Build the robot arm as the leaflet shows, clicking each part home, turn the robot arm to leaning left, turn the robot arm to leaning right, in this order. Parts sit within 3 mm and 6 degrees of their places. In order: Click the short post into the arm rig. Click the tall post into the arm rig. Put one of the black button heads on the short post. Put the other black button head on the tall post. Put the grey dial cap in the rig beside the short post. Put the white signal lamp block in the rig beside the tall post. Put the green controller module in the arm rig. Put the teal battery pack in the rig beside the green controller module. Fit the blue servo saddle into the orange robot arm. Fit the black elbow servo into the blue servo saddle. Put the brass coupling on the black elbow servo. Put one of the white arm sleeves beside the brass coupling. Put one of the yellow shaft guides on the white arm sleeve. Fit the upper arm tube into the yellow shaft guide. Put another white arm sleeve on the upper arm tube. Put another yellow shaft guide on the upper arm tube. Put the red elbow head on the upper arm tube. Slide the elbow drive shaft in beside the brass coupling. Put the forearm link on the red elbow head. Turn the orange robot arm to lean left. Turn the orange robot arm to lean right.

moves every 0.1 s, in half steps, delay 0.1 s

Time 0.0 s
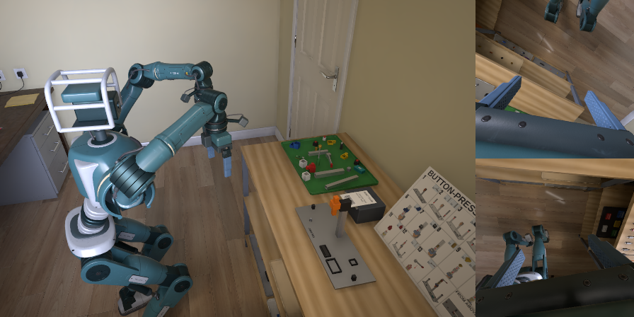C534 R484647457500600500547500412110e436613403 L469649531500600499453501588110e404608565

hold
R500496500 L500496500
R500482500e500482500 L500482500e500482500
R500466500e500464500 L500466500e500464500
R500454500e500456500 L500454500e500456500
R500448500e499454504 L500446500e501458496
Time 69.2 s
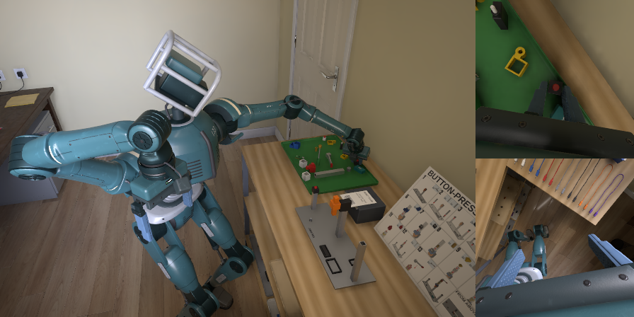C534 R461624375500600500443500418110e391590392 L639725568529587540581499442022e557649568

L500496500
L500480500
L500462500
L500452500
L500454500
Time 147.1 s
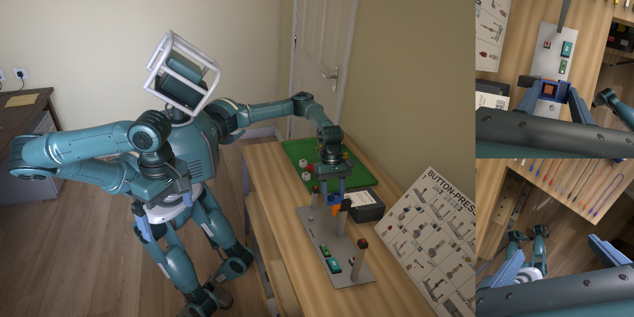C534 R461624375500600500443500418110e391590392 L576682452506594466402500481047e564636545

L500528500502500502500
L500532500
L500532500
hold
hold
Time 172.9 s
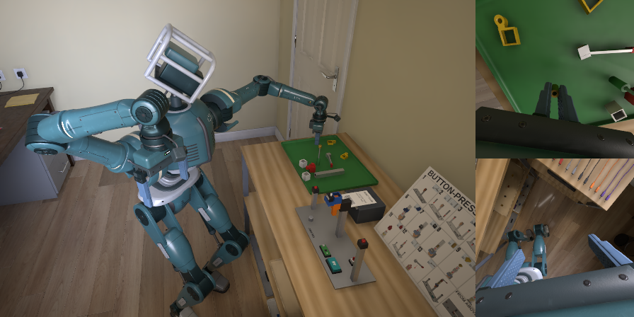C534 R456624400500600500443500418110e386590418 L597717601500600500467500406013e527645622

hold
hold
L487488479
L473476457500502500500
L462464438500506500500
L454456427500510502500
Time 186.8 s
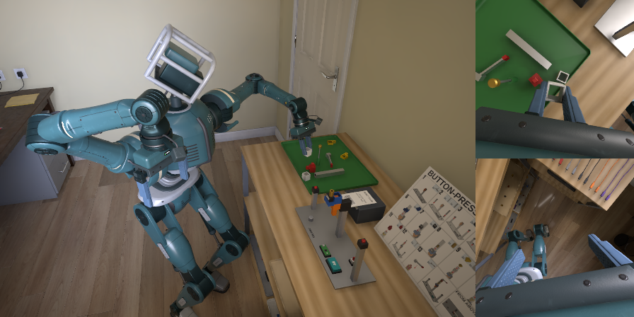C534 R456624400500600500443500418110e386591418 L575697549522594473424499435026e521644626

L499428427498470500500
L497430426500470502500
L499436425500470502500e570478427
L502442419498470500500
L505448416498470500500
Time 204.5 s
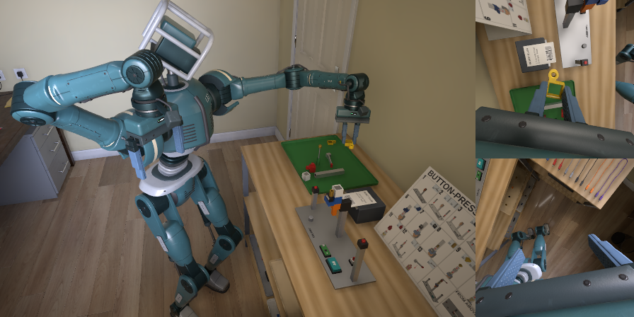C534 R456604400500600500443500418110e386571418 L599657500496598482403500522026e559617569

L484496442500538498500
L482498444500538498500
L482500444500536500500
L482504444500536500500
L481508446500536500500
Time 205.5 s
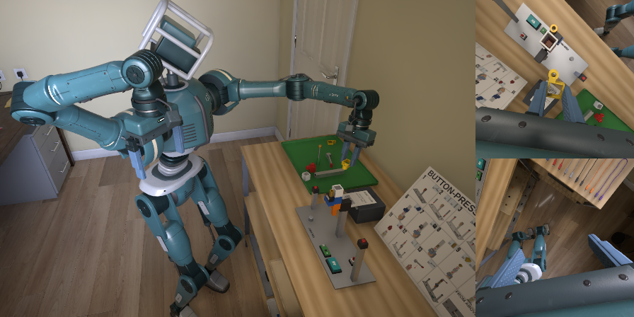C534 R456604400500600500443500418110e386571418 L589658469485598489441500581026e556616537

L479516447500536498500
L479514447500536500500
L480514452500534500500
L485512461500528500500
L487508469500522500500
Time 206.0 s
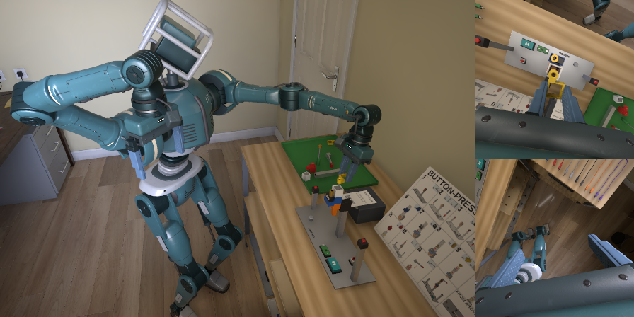C534 R456604400500600500443500418110e386571418 L583663454482598495474500597026e544617512

L493504484500512498500
hold
L502500500
L500500500
hold
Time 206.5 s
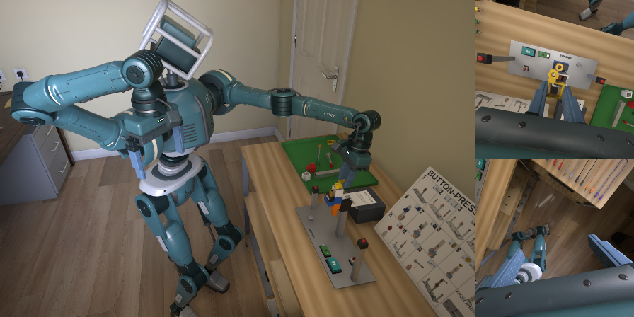C534 R456604400500600500443500418110e386571418 L582664451483598496482501598026e539617507

L495504503498500502500
L488508510
L487510514498498502500
L488510510498498502500
L491510504
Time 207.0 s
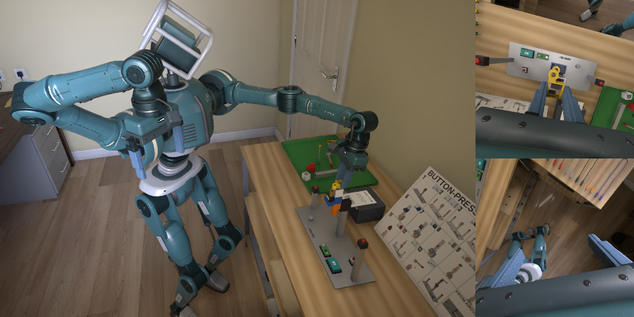C534 R456604400500600500443500418110e386571418 L580665453482598495481502598026e548619518

L498506500
L500502498
hold
hold
L500504502500500498500
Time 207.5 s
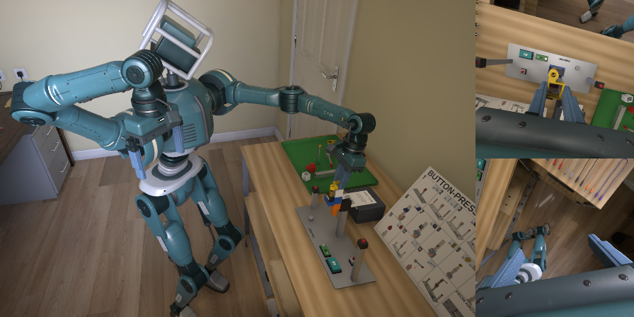C534 R456604400500600500443500418110e386571418 L579666453482598495481502598026e548620519

L498508502
L498514500500500498500
L500520500
L500526500
L498532500
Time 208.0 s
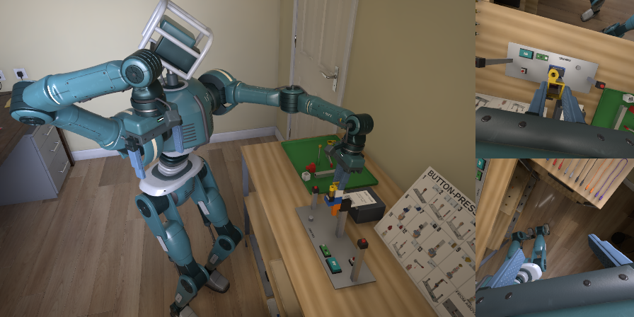C534 R456604400500600500443500418110e386571418 L579668453483598494481503598026e549620520

hold
L498532500
hold
L498532500502500500500
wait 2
L498518500
L500506500
L500500500
L500498500
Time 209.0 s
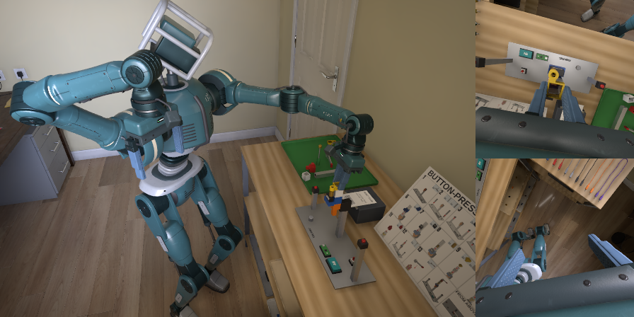C534 R456604400500600500443500418110e386571418 L579668453483598494481503598026e549620520

hold
hold
L500498500500500500510
hold
hold
hold
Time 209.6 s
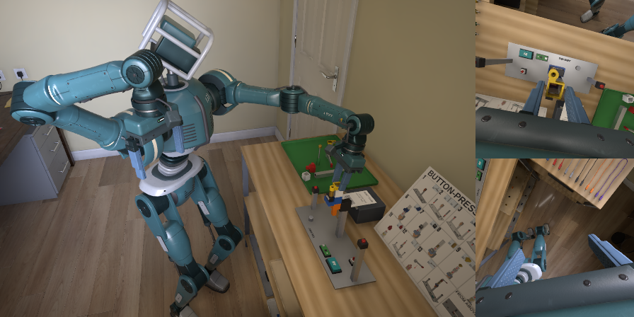C534 R456604400500600500443500418110e386571418 L579667453483598494481502598036e549620520

L502492500
L504476501
L508456503
L511440504
L511450518501500494500
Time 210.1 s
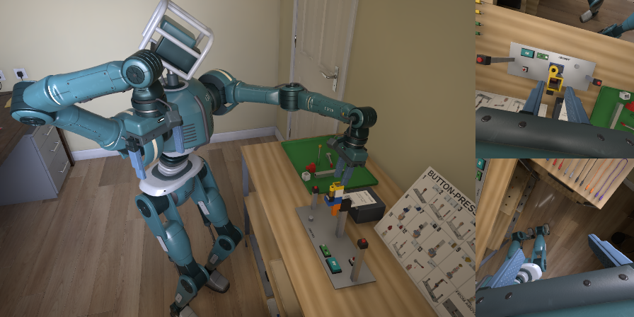C534 R456604400500600500443500418110e386571418 L580658454483598494481502598036e547615518

L511480543502500486500
L515506566503500482495
L513534575504498480500
L508552581504498478500
L506560582504500478500
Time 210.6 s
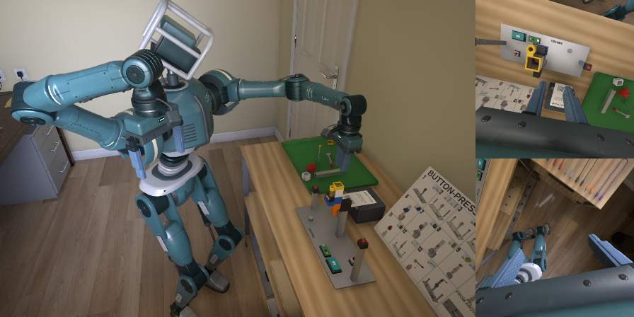C534 R456604400500600500443500418110e386571418 L583660469498600497480503598031e556615536

L506560582505500481500
L506560580505500481500
L506560580506500479500
L506558580504500478500
L506558580504500480500
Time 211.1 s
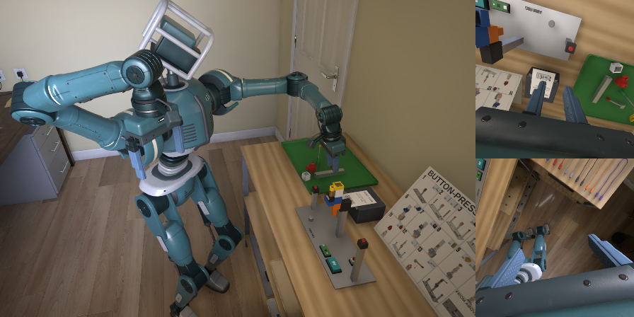C534 R456604400500600500443500418110e386571418 L585677491518598502481502598031e560622562

L506560582506500479500
L506560580506500479500
L506558578505500481500
L508558579505500481500
L508558579504500478500
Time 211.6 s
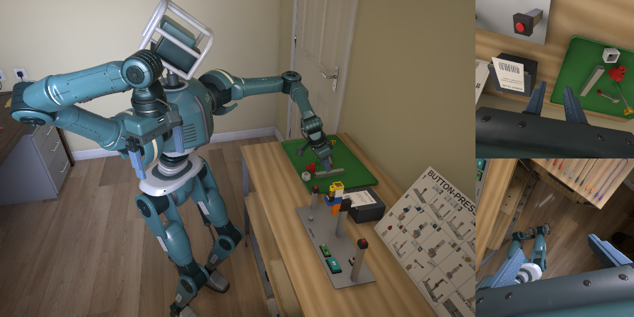C534 R456604400500600500443500418110e386571418 L586693514537593506481501598031e556627581

L506558580504498478500
L506558578506498479500
L506558578506500479500
L507556576504500480500
L506552570503500482500
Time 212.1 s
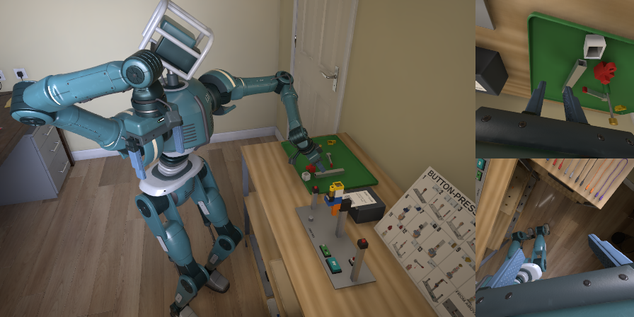C534 R456604400500600500443500418110e386571418 L588711538557582511480501598031e548633599

L504540556505500485500
L503526537502500488500
L501512518
L499504506
hold
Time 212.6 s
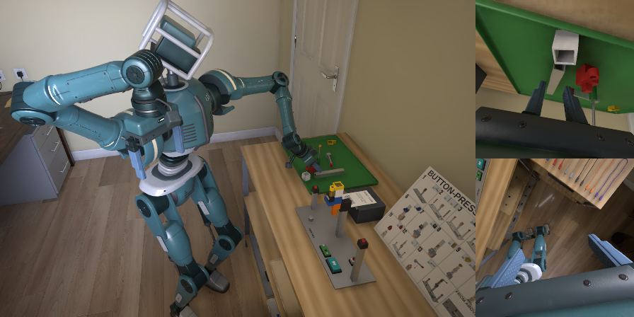C534 R456604400500600500443500418110e386571418 L589717547564576512481501598031e545635603

hold
L514518502502498502500e508502487
L528534505504498503500e514504478
L530536503
L524530504
L518522503
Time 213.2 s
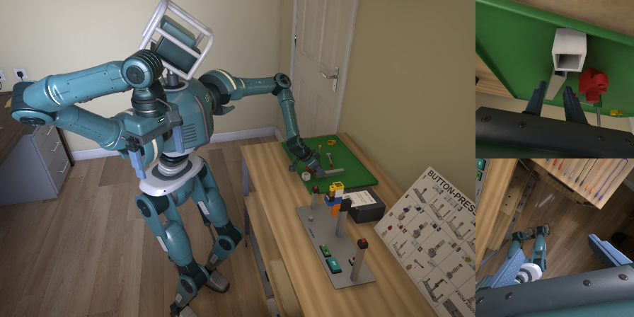C534 R456604400500600500443500418110e386571418 L593723547563577514480499598031e547636599

L514516502
hold
hold
L500500500
L500500500500500500469
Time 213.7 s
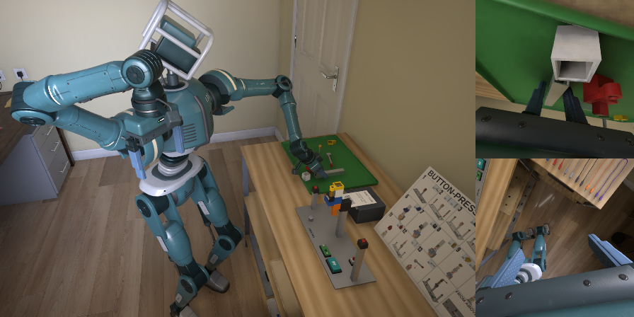C534 R456604400500600500443500418110e386571418 L596726548563577514480499598031e548638597

hold
hold
L500500500
hold
hold
L500490500
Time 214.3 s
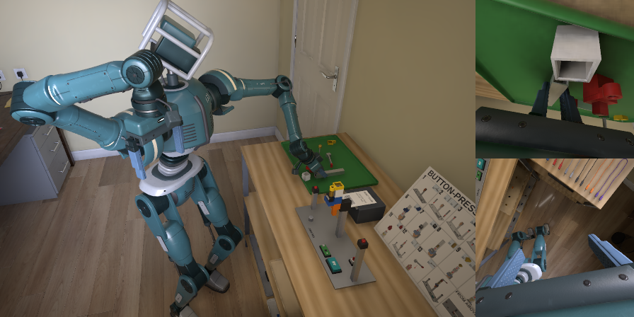C534 R456604400500600500443500418110e386571418 L596726548563577514480499598019e548638597

L500470500
L500456500
L500450502
L500462500
L502482500
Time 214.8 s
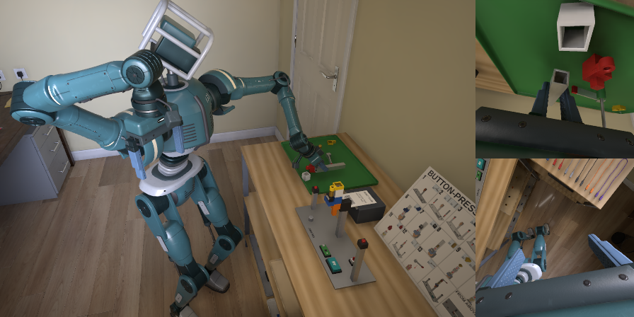C534 R456604400500600500443500418110e386571418 L596717548562577514480499598019e546634601

hold
L500500500
hold
L499490496499496504500
L494474487498490510500
L492454476495484515500
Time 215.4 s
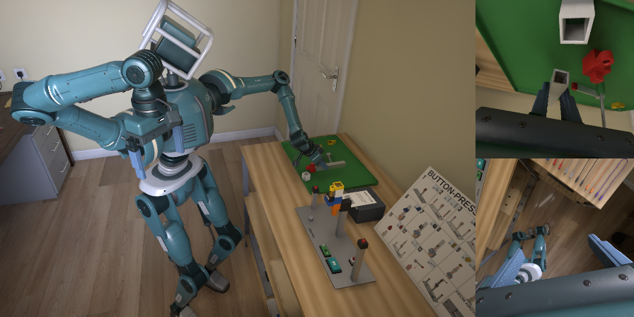C534 R456604400500600500443500418110e386571418 L596715548561578514479499598019e546633602

L489440470495480519500
L488432465494476523500
L486428463491474525500
L486428463490476523500
L486428463490476523500e517472475
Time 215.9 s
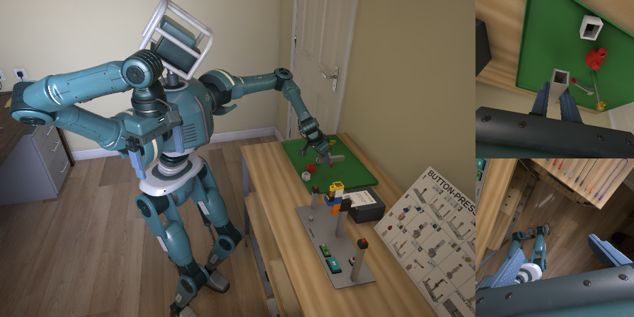C534 R456604400500600500443500418110e386571418 L593699539542589519460499592019e549629598

L486430463488474522500
L486428463486474522500
L486428465486476522500
L486428465486474522500
L486430463484474520500
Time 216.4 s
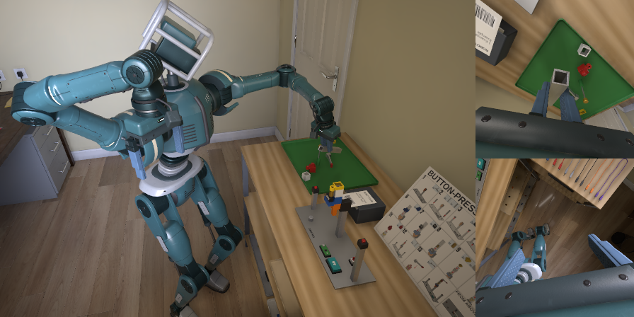C534 R456604400500600500443500418110e386571418 L589679529518597515440499580019e553623591

L486430463483476517500
L486428463481474517500
L486428463480474519500
L487432457481476517500
L490436452479474515500
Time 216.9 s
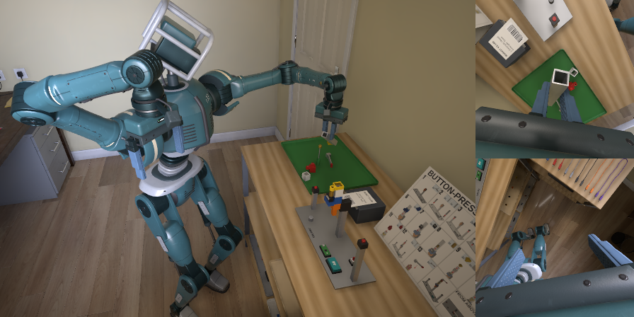C534 R456604400500600500443500418110e386571418 L585659519498600499422499563019e555618586

L493442446477474514500
L499448439477476512500
L504456432477476512500
L507466426476474510500e505488472
L509474424474474510500
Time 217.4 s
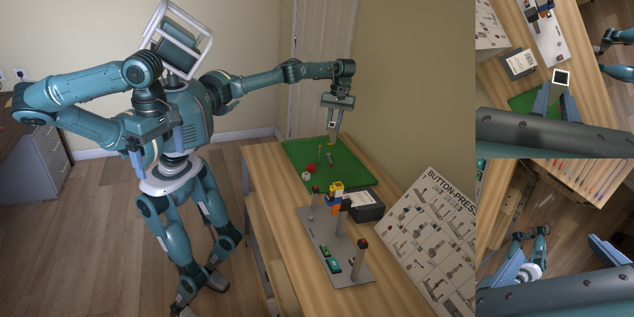C534 R456604400500600500443500418110e386571418 L585643501487596475408498540019e557614576

L512478423474474508500
L514482421474474508500
L514482419475474506500
L514482419473474503500
L512484421473474501500
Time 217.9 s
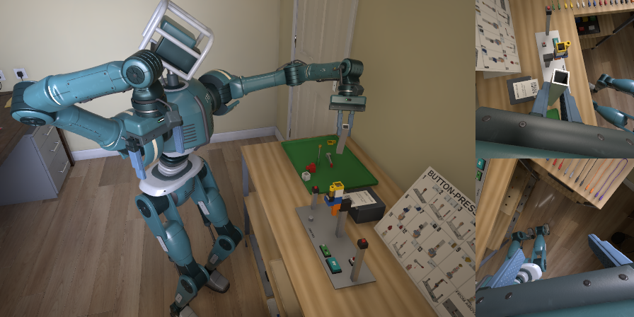C534 R456604400500600500443500418110e386571418 L588637479490586450401499517019e559615568

L508486422473476501500
L500492419473476501500
L487502425474474499500
L471512434474474497500
L464518451478478496500
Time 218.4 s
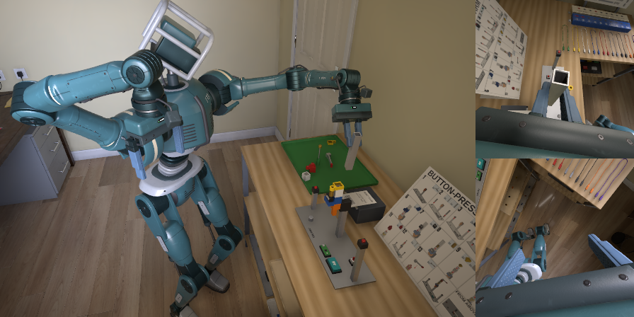C534 R456604400500600500443500418110e386571418 L588636458505571430400499492019e559618564

L465520469482484497500
L474514485488492498500
hold
L496500499498500500500
hold
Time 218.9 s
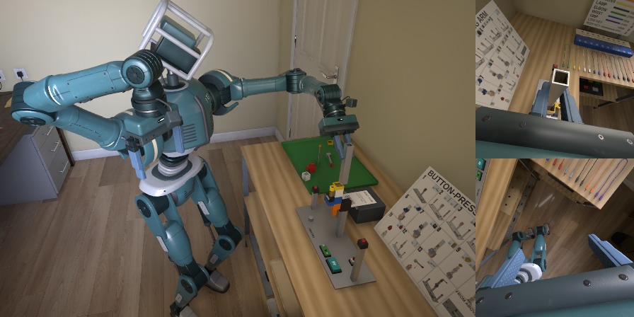C534 R456604400500600500443500418110e386571418 L582639452514563423402500482019e559620566

hold
L491508506502498500500
L482516511
L486514510500498500500
L495508503
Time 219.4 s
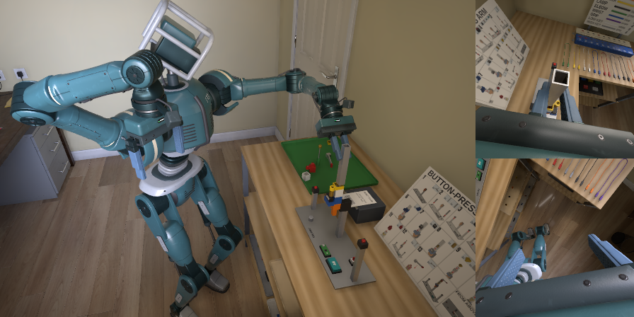C534 R456604400500600500443500418110e386571418 L579641453514563423402500481019e559621567

hold
hold
hold
hold
L500502500
L502504502502500500500
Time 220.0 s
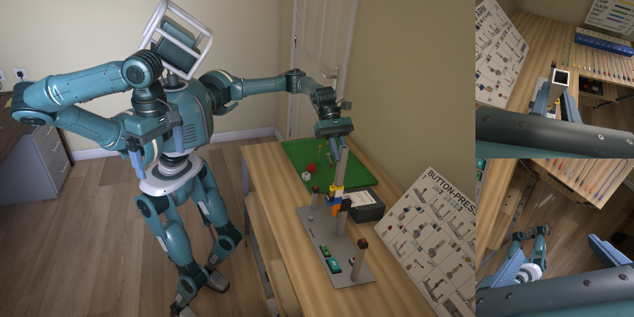C534 R456604400500600500443500418110e386571418 L579642453515563423402499481019e559621568

L502504502
L500504500
L500508500
L500510500e499496504
hold
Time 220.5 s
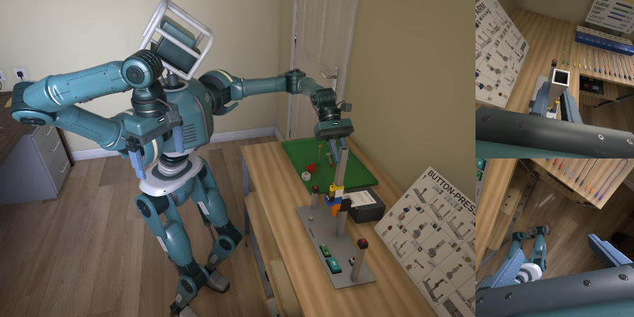C534 R456604400500600500443500418110e386571418 L579644453514563424402499481019e559622568

hold
hold
L500512500
L500526500
L500538500
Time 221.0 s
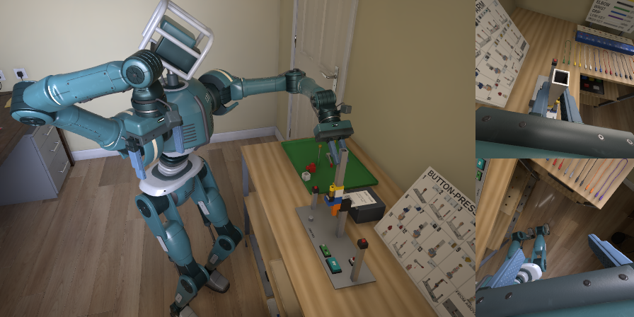C534 R456604400500600500443500418110e386571418 L579647453514563424402499481019e559622568

L500542500
L500544500
L500542500
L500538500
L500532500
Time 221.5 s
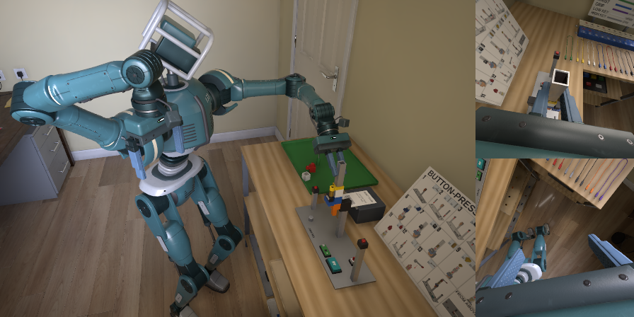C534 R456604400500600500443500418110e386571418 L579658453514563424402499481019e559627569

L500528498
L500524498502500500500
L498530498
L500536498506500503500
L501536496
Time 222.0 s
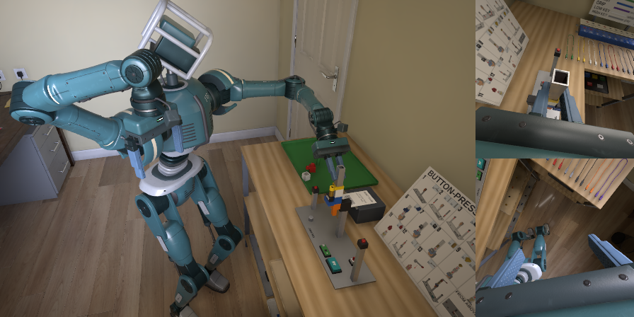C534 R456604400500600500443500418110e386571418 L579661453515562423402500481019e559628569

hold
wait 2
L500520498504500503500
L500506500
L500500500
L500498500502500500500
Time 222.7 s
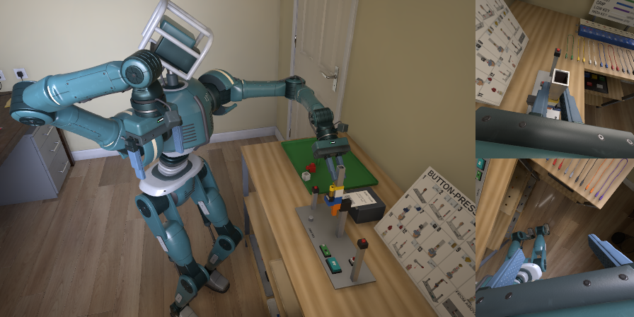C534 R456604400500600500443500418110e386571418 L579661453515563424402499481019e559628569

hold
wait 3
L500498500500500500510
hold
hold
hold
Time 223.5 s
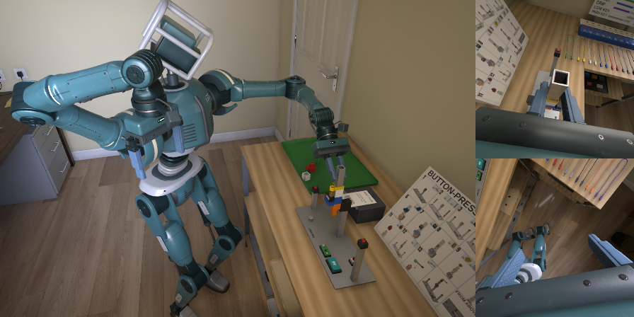C534 R456604400500600500443500418110e386571418 L579660453515563424402499481028e559628569

L499496508
L496486522
L494472535
L490462547
L489472561
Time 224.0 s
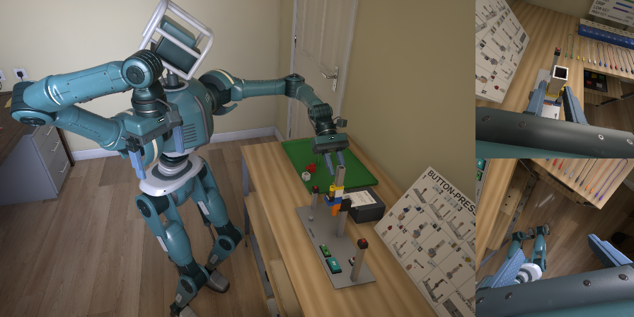C534 R456604400500600500443500418110e386571418 L578657457515563424402500481029e558627573

L490496577502500500500e481488574
L492524588508498503515
L496550591517494505500
L496568589525490507500
L496574589529488507500
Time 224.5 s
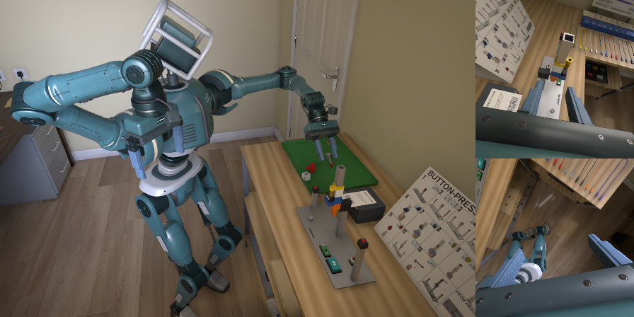C534 R456604400500600500443500418110e386571418 L576659479515568428402499478044e553625591

L496572589531488508500
L498572589531488508500
L498572589531488510500
L496572589530488512500
L496570589530486512500
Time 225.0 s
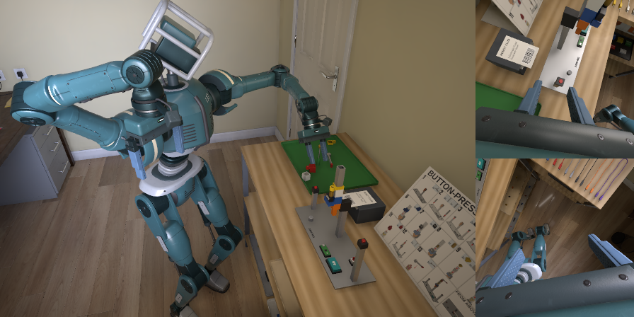C534 R456604400500600500443500418110e386571418 L575680506516587454406499466044e545627604

L496572589530486512500
L497572587528488511500
L498572589528488513500
L499568587523490510500
L497566583513494506500
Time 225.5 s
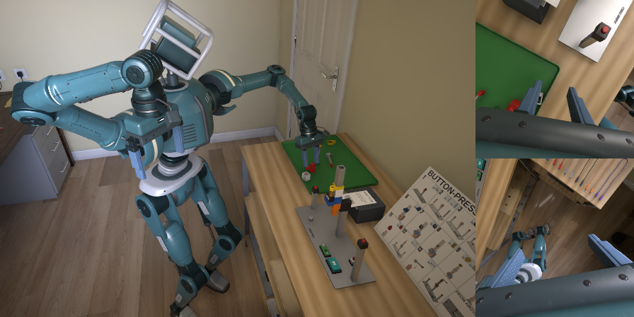C534 R456604400500600500443500418110e386571418 L574700530509598481411499455044e541629609

L498558571
L497542552
L498526534
L500512514
hold
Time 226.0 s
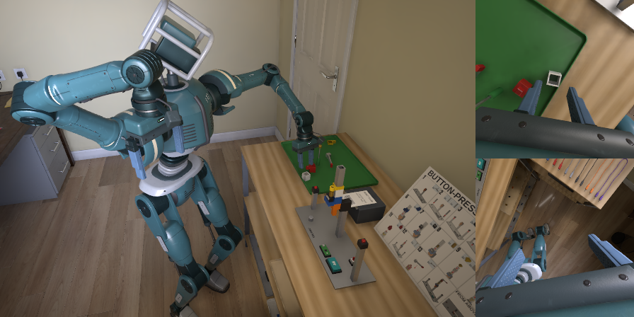C534 R456604400500600500443500418110e386571418 L573712545508598484412499453044e536629615

hold
hold
hold
L500498500
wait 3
L501522494502502500500
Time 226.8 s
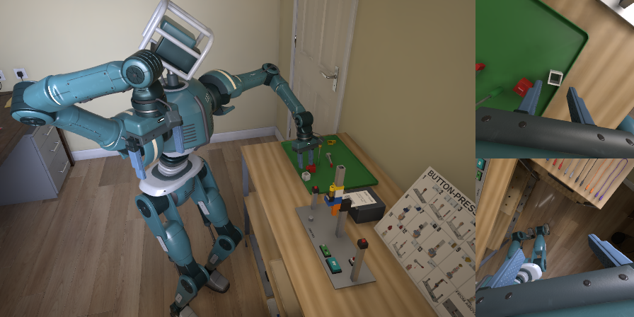C534 R456604400500600500443500418110e386571418 L573712545508598484412499453044e536629615

L504542489
L504546489
L503536492e515506482
L501528496e513500486
L503520496e508502491
